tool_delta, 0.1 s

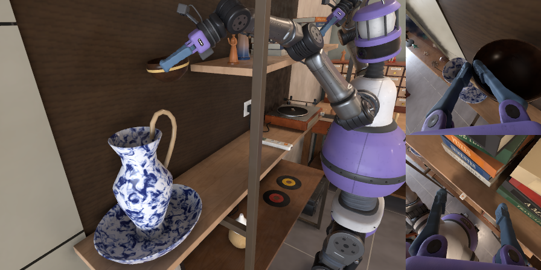R 526 48 1187, -68 73 -9, 13 24 96, 100. L -100 80 653, -85 53 -7, -12 -6 99, 3. Camera 1573, -2 40 91, 100 4 0

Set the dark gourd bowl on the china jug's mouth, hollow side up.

R500500500 L505484506502501499497
